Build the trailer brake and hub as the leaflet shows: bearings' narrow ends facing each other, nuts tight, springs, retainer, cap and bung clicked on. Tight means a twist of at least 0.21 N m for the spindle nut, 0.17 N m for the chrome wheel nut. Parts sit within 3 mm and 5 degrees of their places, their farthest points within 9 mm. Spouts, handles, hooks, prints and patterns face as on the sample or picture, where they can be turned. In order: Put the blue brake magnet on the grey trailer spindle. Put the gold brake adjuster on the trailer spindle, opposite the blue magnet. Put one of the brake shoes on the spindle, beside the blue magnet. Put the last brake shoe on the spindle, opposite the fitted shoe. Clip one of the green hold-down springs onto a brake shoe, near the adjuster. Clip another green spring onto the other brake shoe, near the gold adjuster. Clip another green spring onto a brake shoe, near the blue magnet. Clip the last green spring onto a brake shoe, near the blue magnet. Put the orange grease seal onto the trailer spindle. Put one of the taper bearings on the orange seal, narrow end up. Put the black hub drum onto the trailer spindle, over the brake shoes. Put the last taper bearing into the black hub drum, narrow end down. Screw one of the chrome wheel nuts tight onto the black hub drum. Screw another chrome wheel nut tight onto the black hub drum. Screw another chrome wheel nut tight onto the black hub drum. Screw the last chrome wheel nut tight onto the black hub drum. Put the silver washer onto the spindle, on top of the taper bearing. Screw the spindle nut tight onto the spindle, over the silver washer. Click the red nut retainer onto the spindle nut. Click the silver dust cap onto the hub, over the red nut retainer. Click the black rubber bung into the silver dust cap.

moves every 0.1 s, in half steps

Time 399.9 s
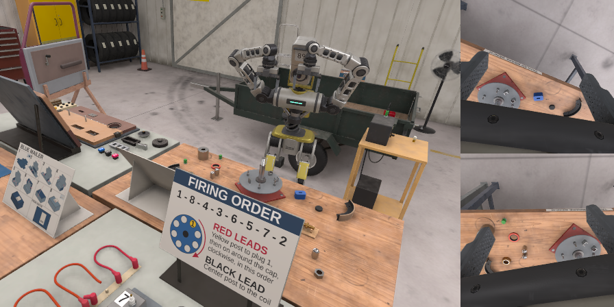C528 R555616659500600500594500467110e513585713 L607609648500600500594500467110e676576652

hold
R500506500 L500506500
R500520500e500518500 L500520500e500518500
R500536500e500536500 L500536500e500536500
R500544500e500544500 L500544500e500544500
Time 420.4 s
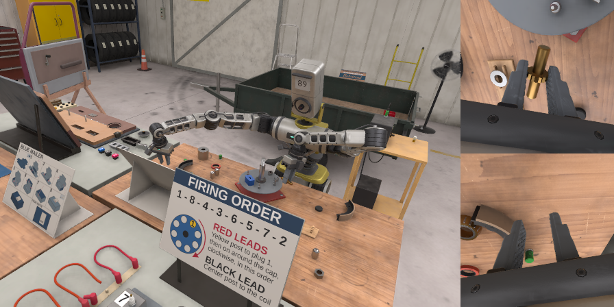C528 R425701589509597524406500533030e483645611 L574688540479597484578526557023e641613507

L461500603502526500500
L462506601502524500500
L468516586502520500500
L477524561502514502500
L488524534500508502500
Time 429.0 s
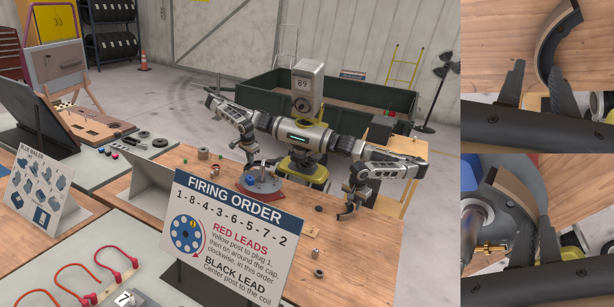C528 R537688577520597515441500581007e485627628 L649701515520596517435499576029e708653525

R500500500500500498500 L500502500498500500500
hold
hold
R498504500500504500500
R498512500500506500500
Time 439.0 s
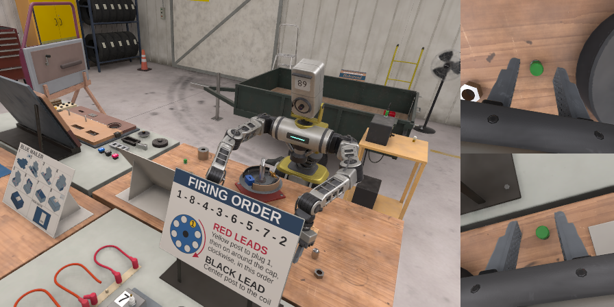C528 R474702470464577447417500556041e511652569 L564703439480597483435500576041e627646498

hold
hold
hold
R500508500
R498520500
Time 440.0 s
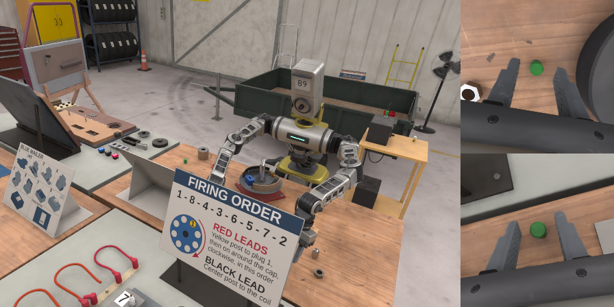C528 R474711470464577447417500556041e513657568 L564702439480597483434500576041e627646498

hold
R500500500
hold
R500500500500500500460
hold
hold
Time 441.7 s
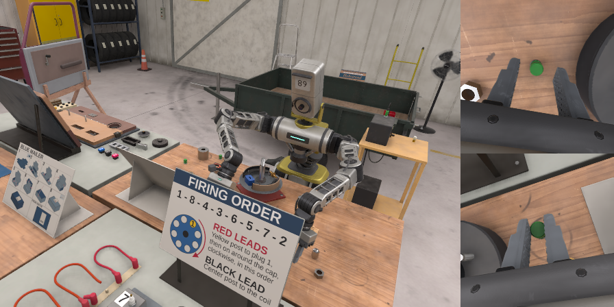C528 R492687486461576448420500560017e501632583 L564703439480597483435500576041e627646498

R579476567502506500500
R579480567500506498500 L500500500
R581482569500508498500
R581482569502508500500e509462516
R581482567502506500500e516460511
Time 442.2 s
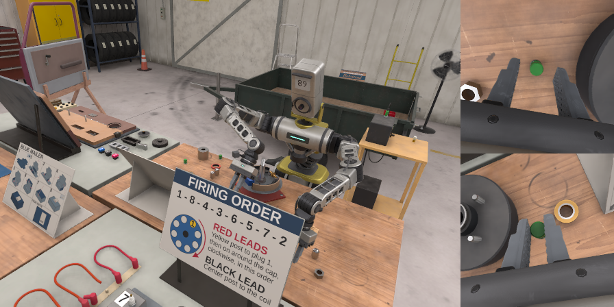C528 R514681505457576451424500565017e500620591 L564703439480597483434500576041e627646498

R581482567502506498500e519464507
R581482569500508498500e522466504
R581482567500508500500e527466499
R583484568502506500500e534466494
R583486568502506498500e538466493
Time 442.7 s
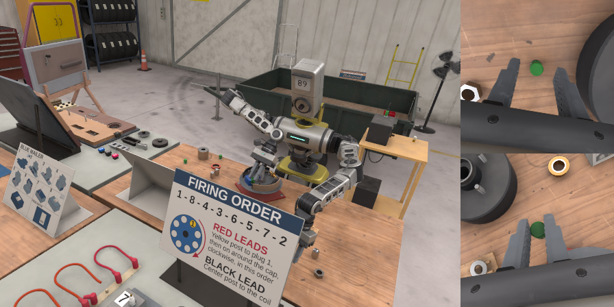C528 R536676524455576454429500570017e507610592 L564703439480597483435500576041e627646498

R583486570502506498500
R583490570502506500500
R583498568502508500500
R580512565502508498500
R572528562500506498500
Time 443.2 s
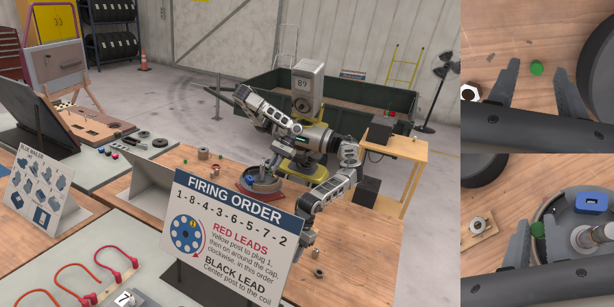C528 R558676543452576457434500575017e520603587 L564703439480597483434500576041e627646498

R551540544e557496467
R529542521
R513532508
R504520503
hold
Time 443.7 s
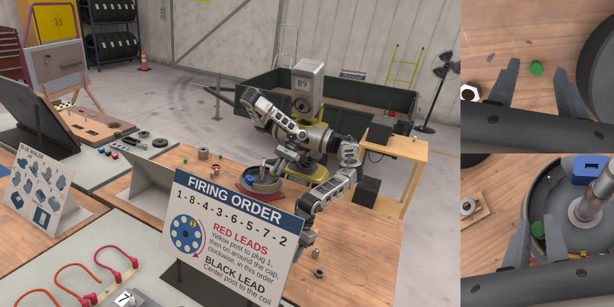C528 R563684548452577457434500575017e529603581 L564703439480597483435500576041e627646498

R500502500
hold
hold
R500508498500502500500
R500514498
R500516500
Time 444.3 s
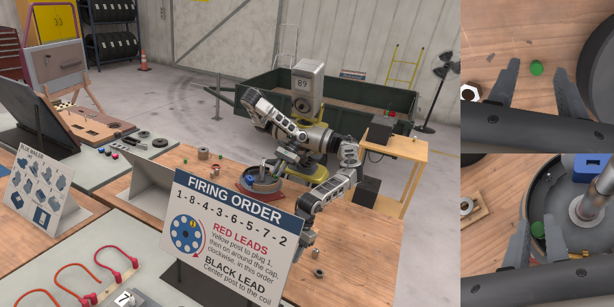C528 R563686548451577458435500576017e530604579 L564703439480597483434500576041e627646498

R500514500
R500512500
R500512500
R500514500
R502514500
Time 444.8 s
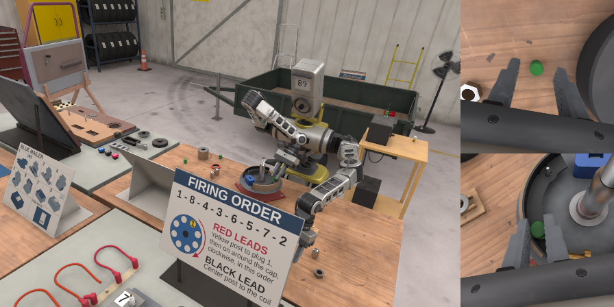C528 R563690548451577458435500576017e531606577 L564703439480597483434500576041e627646498

hold
hold
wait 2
R500506500
R500512500
R500518500
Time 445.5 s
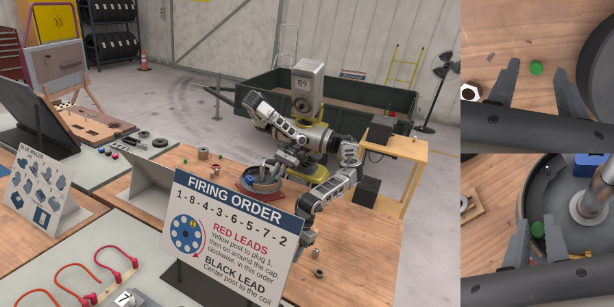C528 R563690548451576457435501576017e532606577 L564702439480597483434500576041e627646498

R500524500
R500528500
R500532500
hold
hold
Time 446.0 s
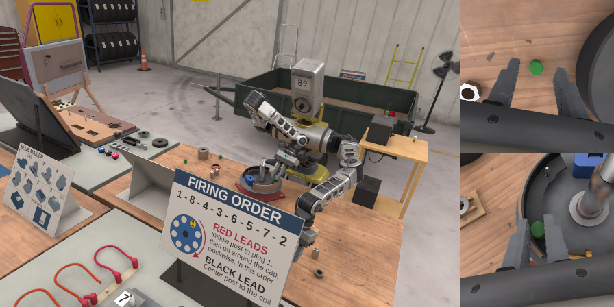C528 R563690548449574456435501576017e533607576 L564702440480597483435500576041e627646498

R500524500507498495500
R500514500
R500506500
R500500500
hold
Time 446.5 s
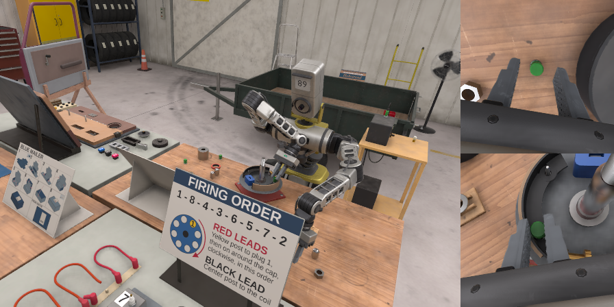C528 R563690548451576457435500576017e532607577 L564703439480597483434500576041e627646498

R502498500
hold
hold
R500494500
R500490500
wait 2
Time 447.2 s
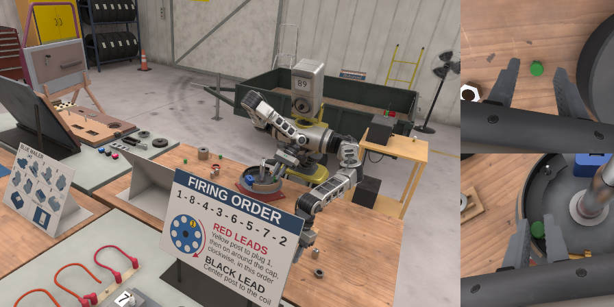C528 R563690548452577458434500576017e531607577 L564703439480597483434500576041e627646498

R502494500
R502498500
R502500500
R500502500500500500510
hold
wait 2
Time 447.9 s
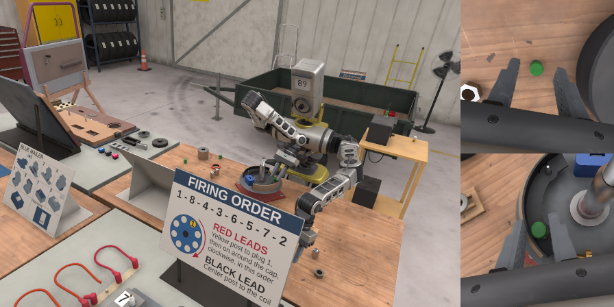C528 R563690548452577458435500576027e531607577 L564703439480597483435500576041e627646498

R502502500502500498500
R502500502518500481500
R502498502533500463500
R502496502538500456500
R506496503539500454500
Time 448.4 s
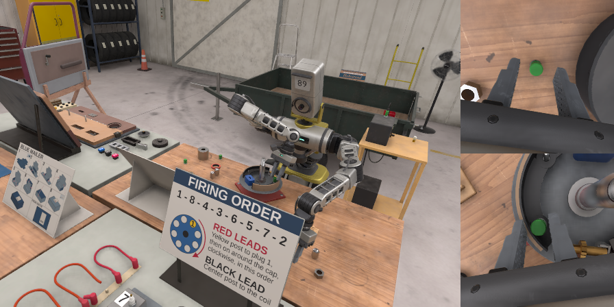C528 R564690548475595479435500576027e516612581 L564703439480597483435500576041e627646498

R505494505539500454500
R503494505536500458500
R502494502523500474500
R502496500508500491473
hold
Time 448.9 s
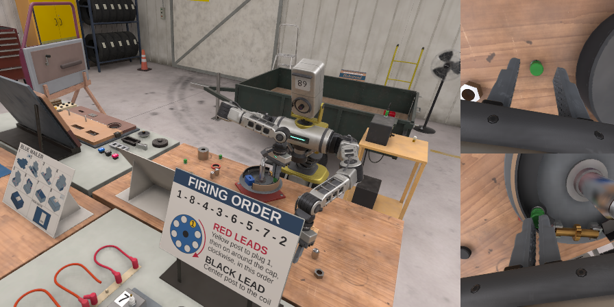C528 R565688549500600500435500576000e503623585 L564703439480597483434500576041e627646498

hold
hold
hold
R500508500
R500514500
R500518500
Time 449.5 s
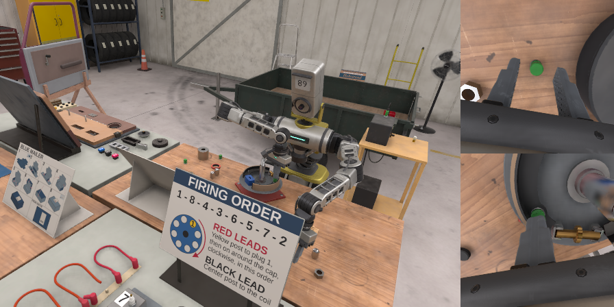C528 R565690549500600500435500576000e503623585 L564703439480597483434500576041e627646498

R500522500
R500528500
R500532500
R500534500
R500530500
R500518500
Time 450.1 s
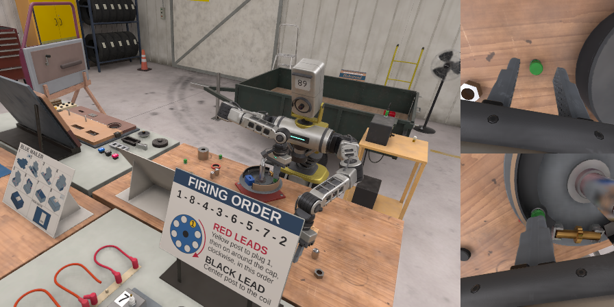C528 R565690549500600499435500576000e503623585 L564703439480597483435500576041e627646498

R500504500502500500527e502494500
R500500500
hold
R500506500
R500514500
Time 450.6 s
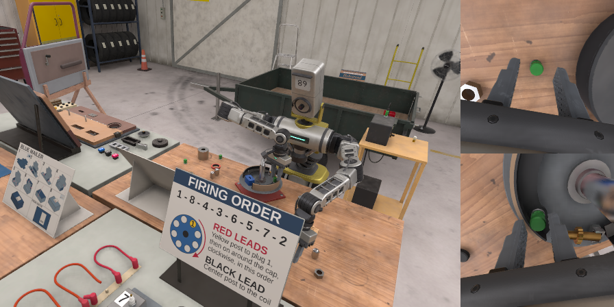C528 R565691549500600500435500576027e504623585 L564702439480597483434500576041e627646498

R500512500
R500504500500500500473
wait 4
R500498498
R500496498
hold
hold
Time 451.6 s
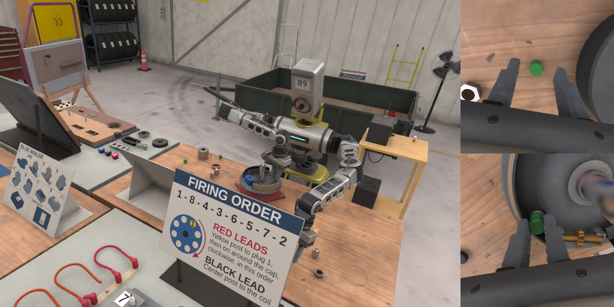C528 R565692549500600500435500576017e503624584 L564703439480597483434500576041e627646498

R500496498500500500510 L500510502
L500520502
R500498500500500500500 L500532502
L500538502
L500534502
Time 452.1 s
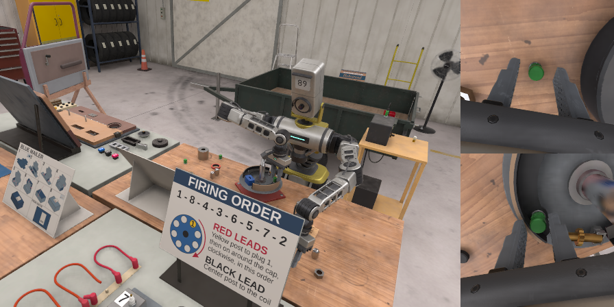C528 R565691549500600500435500576027e503623584 L564710440480597483434500576041e627648498

L500522502
L500510500
L500504500
hold
hold
L500500500500500500460
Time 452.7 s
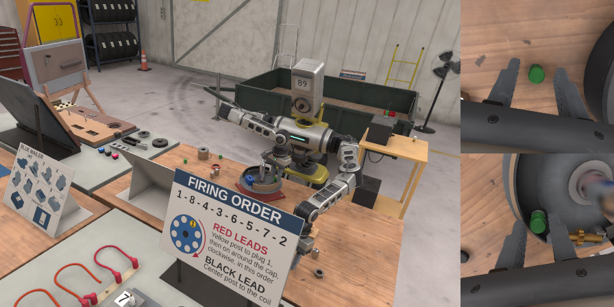C528 R565691549500600500435500576027e503623584 L564712440480597483434500576041e627650498

hold
hold
hold
R500492500 L500490500
R500476500 L500476500
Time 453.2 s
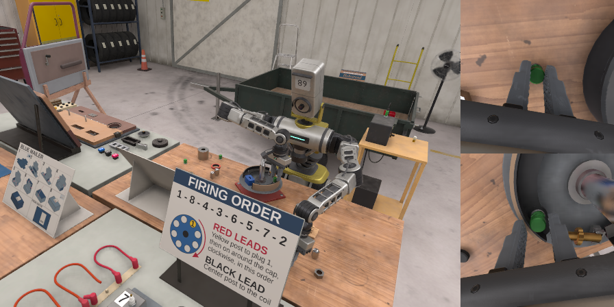C528 R565690549500600500435500576027e503623585 L564711440480597483434500576017e627650498

R500456502 L498456512
R500438502 L497440530500504500500
R493422505500504500500 L497432552500506500500
R486408512500510500500 L493436574500508500500
R473406524502520498500 L492444590502510500500e542448503
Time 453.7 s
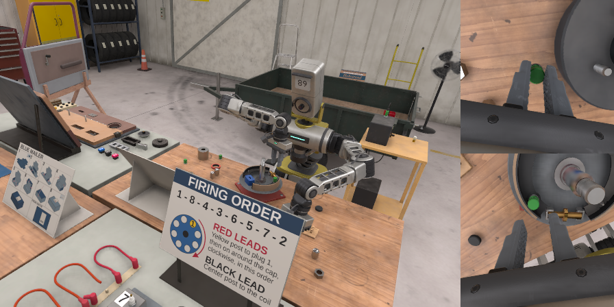C528 R562669551500600500439500579027e503616591 L562694453479596483438500579017e635639497

R455418539503532496500 L491450596502510500500e535454506
R438446552503542494500 L491456598502510500500e527458509
R428478562503550494500 L488458599502512500500
R423506566503554494514 L490462600502512498500
R421524565503554494500 L490462600500512498500
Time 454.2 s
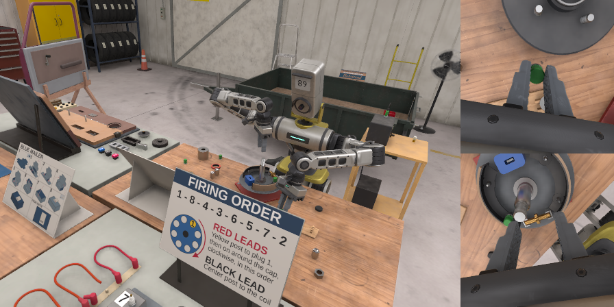C528 R544661566506600501479500598041e492616614 L560682481478597486447500585017e643627500

R424534564503554494500e460544609 L490462602500512500500
R427538566501554494500 L488460601502512500500
R432538571499554494500 L490462600502510500500
R434538574499554494500 L490462600500510500500
R438536574499554494500 L490462600500512500500
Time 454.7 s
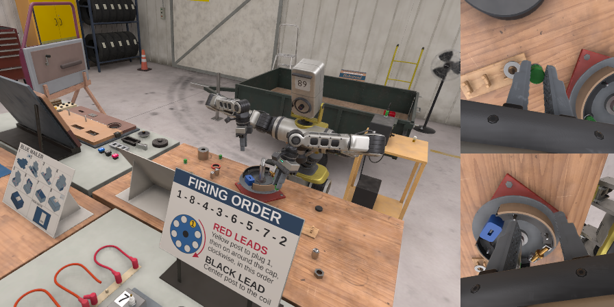C528 R525672586512599495531500595041e485633646 L557672508476596488456500590017e642619504

R440536577499554494500 L490462600502512498500
R443536579499554494500 L490462600502512498500e475462526
R447538582497554495500 L490460600500512500500
R448538584496554497500 L490460600500510500500
R452536587496554497500 L490462600502510500500
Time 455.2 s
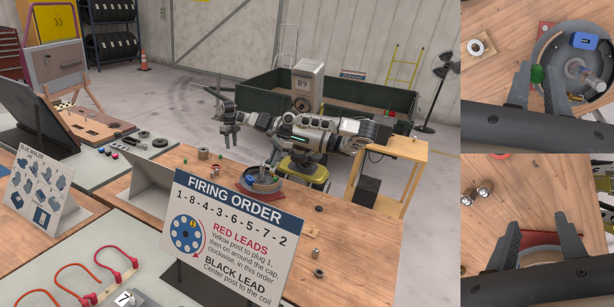C528 R510682608513598485574500567041e497661676 L555661536476597491466500594017e635609511

R454538587497552495500e604572588 L490466600502512500500
R454542585494552497500e621540585 L492470602500512500500
R455548583496550499500e627512575 L492484602500512500500
R458554578496546499500e623490563 L490504602500512500500
R467554561498536500500e601476547 L489532594502510500500
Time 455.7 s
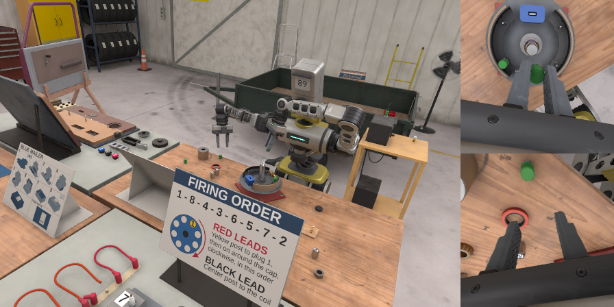C528 R499695630507597475597500526041e529671698 L552658565475597493477501597017e624601522

R479548539498522500500e566478526 L492560578502508500500
R491538519500510502500e537494511 L494582554502506500500
R497522506 L496596534
R498510500 L498588520500502500500
R500504500500500500500 L501568508
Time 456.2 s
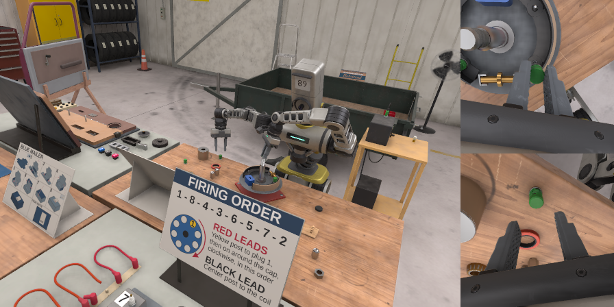C528 R496703634505597475598500519041e539669701 L551680576475597495481500598017e612603528

L502546502
L500526500
L500512500
hold
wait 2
L500506500
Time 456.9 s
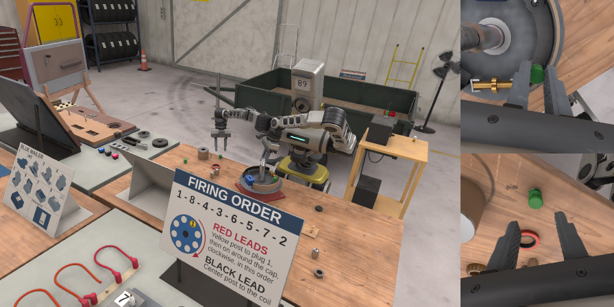C528 R497703634505597475598500519041e539669701 L551685576475597495481500598017e609605528

L502514500
L502516500
L500514500
L500514500
L500514500
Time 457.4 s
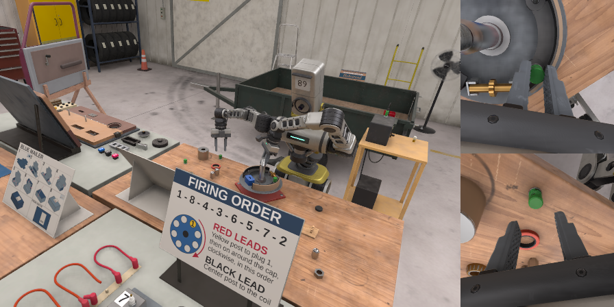C528 R497703634505597475598500519041e539669701 L551689576475597495481500598017e608606529

L500514500
L500512500e497496506
L500508500
hold
hold
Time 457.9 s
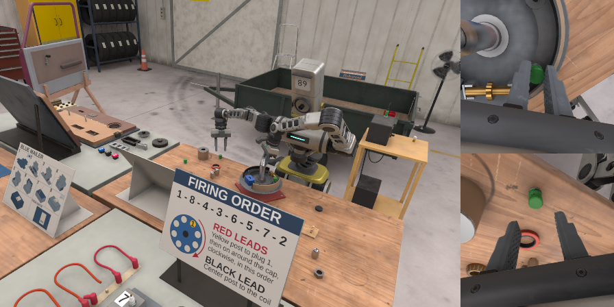C528 R497703634505597475598500519041e539669701 L551691576475597495481500598017e607606530

hold
L500500500500502500511
hold
L500500500500500500500
hold
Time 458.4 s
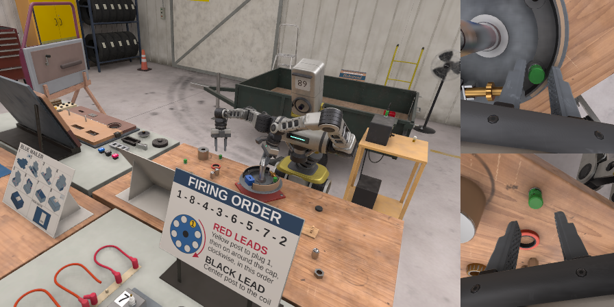C528 R497703634505597475598500519041e539669701 L551692576475597495481500598028e607606530

L500498500500496498500
L502494500504484487500
L506490501509472473500
L506488501512468468500
L506488503512470470500
